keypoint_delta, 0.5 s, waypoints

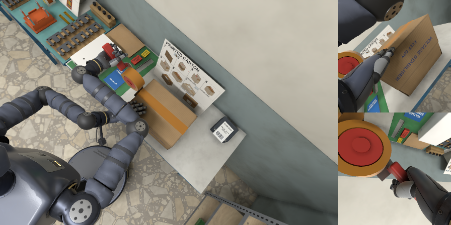R -100 731 493, 82 -31 49, -3 82 57, 0, tips 26 62 107, 22 41 76, 6 35 72, -8 29 70, -23 42 88. L -90 922 229, 29 95 13, -87 32 -38, 30, tips 56 -104 74, 27 -143 97, 5 -154 101, -18 -145 97, -40 -123 85. Base. Camera 1969, 12 95 28, 99 -13 0

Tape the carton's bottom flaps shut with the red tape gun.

R529467476509514495505511498t502515488i498494497m499501499r500501497l501500500 L504507502503496501478508491t499500500i499503504m499512512r500503502l501500499 B500500500
